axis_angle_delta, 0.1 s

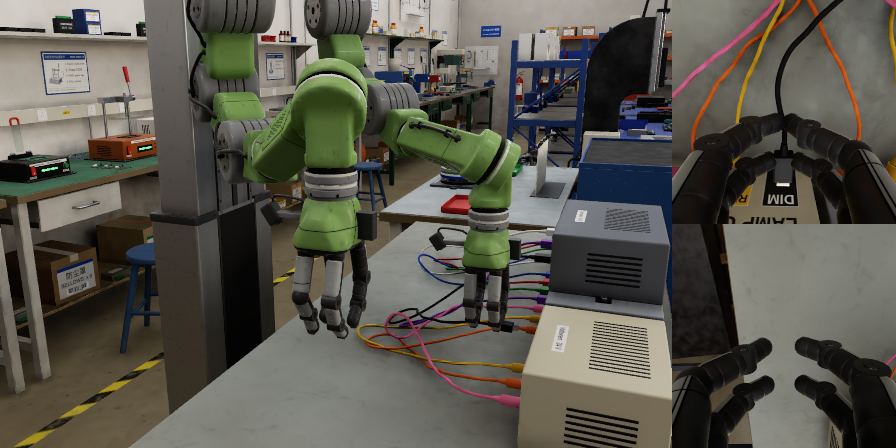R 360 -441 191, 0 -1 -100, -1 100 -1, 18, tips 19 -17 146, 18 17 147, -18 17 147, -18 -17 147. L 480 -129 87, 2 0 -100, 0 100 0, 0, tips 18 6 147, 18 -8 147, -18 -13 146, -18 14 146. Base. Camera 654 -1066 487, -41 88 -25, 91 42 -2

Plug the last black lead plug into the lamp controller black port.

right position: 0.0 0.0 0.0; gripper: 1.8; index: 0.0 0.0 0.0; middle: 0.0 0.0 0.0; ring: 0.0 0.0 0.0
left position: 1.0 0.0 -2.9; rotation: -0.58 -0.77 -0.27 0.5; thumb: -0.1 -3.3 -2.3; index: 0.0 4.4 -3.5; middle: 0.0 4.2 -2.9; ring: 0.0 -4.2 -2.9
base: 0.0 0.0 0.0
